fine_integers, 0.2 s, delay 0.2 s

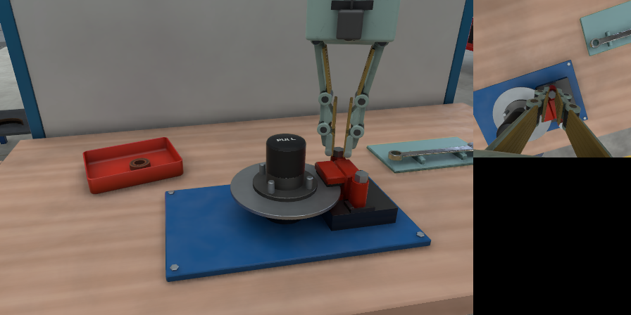R 695 -560 111, 0 0 -100, -43 -90 0, 15. Camera 144 -305 372, 89 -14 -44, -16 -99 -3
69450,-55972,11069,30598,-7002,-46,1493

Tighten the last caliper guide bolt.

69445,-55973,11079,30658,-7050,41,2823
